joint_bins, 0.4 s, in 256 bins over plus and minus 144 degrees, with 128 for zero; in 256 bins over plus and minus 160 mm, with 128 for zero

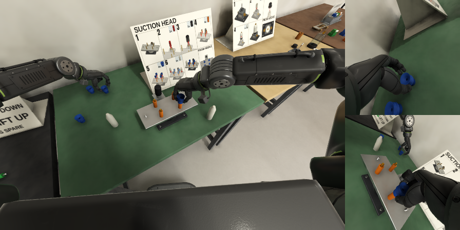R joints 102 49 -110 123 71 -38 31, 456 -61 111, 3 7 -100, 59 81 7, 12, tips 13 26 104, 21 53 105, 5 47 103, -9 36 47, -18 35 43. L joints 91 53 -111 73 111 -36 -23, 626 316 36, -1 0 -100, -85 53 0, 35, tips 12 -16 105, 20 -64 105, 5 -64 105, -8 -34 56, -18 -33 50. Torso joints 703. Base. Camera 124 -4 510, 54 -4 -84, -7 -100 0

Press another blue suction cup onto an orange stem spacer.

129 128 129 129 130 127 127 54 127 123 129 129 134 129 128 132 129 128 128 128 128 128 128 127 128 128 128 128 129 128 66 128 125 128 128 132 128 128 132 128 128 128 128 128 128 128 128 128 128 128
